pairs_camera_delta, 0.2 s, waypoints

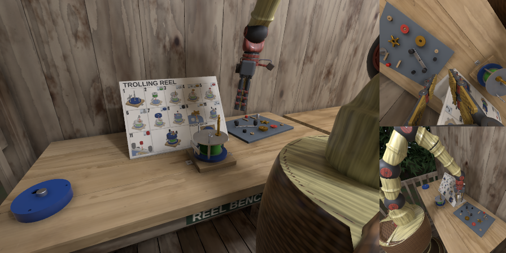R 223 -97 768, -8 91 40, -39 34 -85, 34. Camera 361, -1 -93 -38

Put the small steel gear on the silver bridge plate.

position x=-11 y=+7 z=+55 rotation rx=+0.7 ry=-19.9 rz=-6.9
